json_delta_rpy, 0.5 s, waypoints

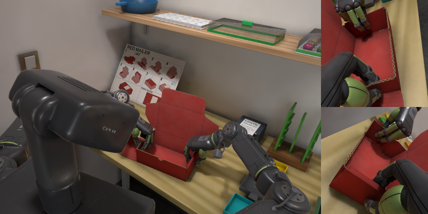R 561 -102 42, 7 11 -99, 9 99 12, 6, tips 16 33 124, 23 54 124, 6 54 123, -10 43 54, -22 42 51. L 542 109 43, -18 -3 -98, -27 96 2, 0, tips 12 -40 123, 22 -49 124, 6 -53 125, -11 -43 56, -22 -42 51. Base. Camera -199 -249 715, 81 31 -50, 39 -92 6

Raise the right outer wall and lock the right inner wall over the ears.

{"right": {"position": {"x": -2.2, "y": -3.5, "z": -3.4}, "rotation": {"roll": 2.8, "pitch": 2.6, "yaw": -0.2}, "grip": 0.00, "thumb": {"thumb_x": 0.1, "thumb_y": 13.0, "thumb_z": -4.1}, "index": {"index_x": -0.7, "index_y": -2.1, "index_z": -0.6}, "middle": {"middle_x": -0.2, "middle_y": -1.9, "middle_z": -1.2}, "ring": {"ring_x": -0.3, "ring_y": -0.5, "ring_z": 2.3}, "little": {"little_x": 0.6, "little_y": -0.4, "little_z": 0.6}}, "left": {"position": {"x": 2.1, "y": -0.1, "z": -1.9}, "rotation": {"roll": 0.1, "pitch": 0.3, "yaw": -0.2}, "thumb": {"thumb_x": 10.0, "thumb_y": -39.9, "thumb_z": -23.9}, "index": {"index_x": -3.6, "index_y": 18.7, "index_z": -10.7}, "middle": {"middle_x": -1.9, "middle_y": 20.2, "middle_z": -12.9}, "ring": {"ring_x": 0.7, "ring_y": 0.1, "ring_z": -0.9}, "little": {"little_x": 0.0, "little_y": -0.1, "little_z": -0.6}}, "base": {"forward": 0.0, "left": -0.2, "turn_left": 0.0}}
